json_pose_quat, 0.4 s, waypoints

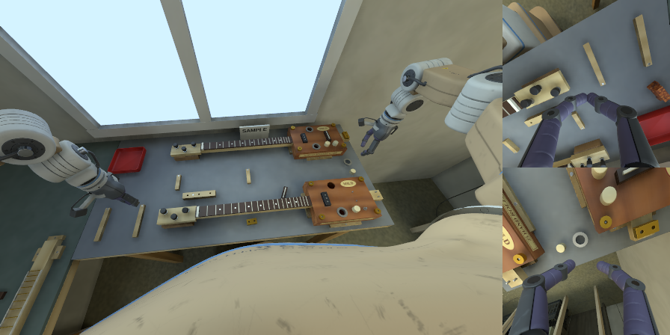R 396 -583 97, 0 0 -100, 83 -55 0, 33, tips 0 -25 146, 0 24 147. L 368 308 127, 0 0 -100, 52 85 0, 0, tips 0 9 145, 0 -5 146. Base. Head -14 57. Camera 84 -19 644, 52 -13 -84, -25 -97 0
{"right": {"position": [0.396, -0.583, 0.097], "rotation": [0.000, 0.881, 0.474, -0.001], "gripper": 0.033, "thumb": [0.000, -0.025, 0.146], "index": [0.000, 0.024, 0.147]}, "left": {"position": [0.368, 0.308, 0.127], "rotation": [0.000, 0.271, 0.963, -0.001], "gripper": 0.000, "thumb": [0.000, 0.009, 0.145], "index": [0.000, -0.005, 0.146]}, "base": [0.000, 0.000, 0.000], "head": [-0.250, 1.000]}

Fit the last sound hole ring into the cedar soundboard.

{"right": {"position": [0.395, -0.576, 0.084], "rotation": [-0.001, 0.720, 0.694, -0.001], "gripper": 0.047, "thumb": [0.000, -0.032, 0.146], "index": [0.000, 0.031, 0.146]}, "left": {"rotation": [-0.003, 0.272, 0.962, 0.000], "thumb": [0.000, 0.007, 0.144], "index": [0.000, -0.001, 0.145]}, "head": [-0.249, 1.000]}
